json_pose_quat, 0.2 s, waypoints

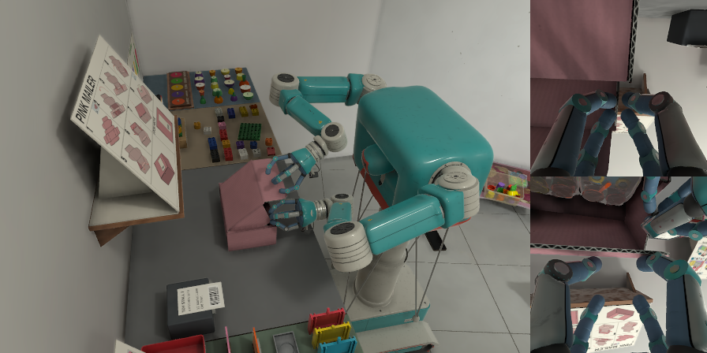R 463 41 990, 86 23 -45, 11 78 61, 51, tips 0 -32 124, 34 0 124, 0 32 123, -32 0 123. L 482 97 900, 100 -2 -2, 0 68 -73, 14, tips 0 14 123, 12 0 123, 0 -13 123, -13 0 123. Base. Camera 659 878 1721, -15 -75 -64, -98 19 0
{"right": {"position": [0.463, 0.041, 0.990], "rotation": [0.457, 0.209, 0.826, 0.254], "gripper": 0.051, "thumb": [0.000, -0.032, 0.124], "index": [0.034, 0.000, 0.124], "middle": [0.000, 0.032, 0.123], "ring": [-0.032, 0.000, 0.123]}, "left": {"position": [0.482, 0.097, 0.900], "rotation": [0.641, -0.279, 0.656, -0.286], "gripper": 0.014, "thumb": [0.000, 0.014, 0.123], "index": [0.012, 0.000, 0.123], "middle": [0.000, -0.013, 0.123], "ring": [-0.013, 0.000, 0.123]}, "base": [0.000, 0.000, 0.000]}

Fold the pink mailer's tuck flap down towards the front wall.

{"right": {"position": [0.463, 0.040, 0.990], "rotation": [0.458, 0.209, 0.826, 0.253], "thumb": [0.000, -0.032, 0.123], "index": [0.036, 0.000, 0.124], "middle": [0.000, 0.031, 0.123]}, "left": {"position": [0.465, 0.119, 0.900], "rotation": [0.617, -0.275, 0.688, -0.267], "gripper": 0.058, "thumb": [0.000, 0.038, 0.123], "index": [0.038, 0.000, 0.123], "middle": [0.000, -0.039, 0.123], "ring": [-0.037, 0.000, 0.123]}}
